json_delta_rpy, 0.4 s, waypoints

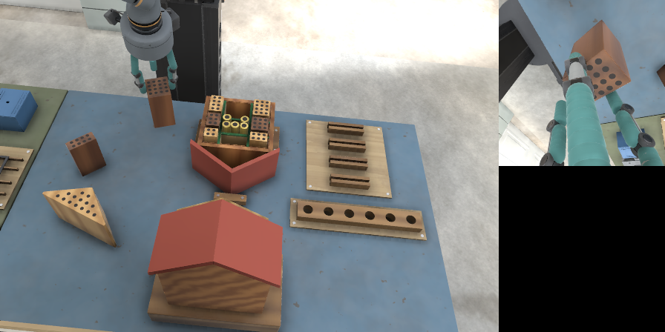R 463 41 983, -23 -7 -97, 91 33 -24, 64. Base. Camera 1179 281 1666, -58 0 -81, -8 100 6

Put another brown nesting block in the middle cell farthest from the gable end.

{"arm": {"position": {"x": -1.1, "y": 74.1, "z": 58.9}, "rotation": {"roll": -0.7, "pitch": 0.2, "yaw": 28.4}, "grip": 0.42}}
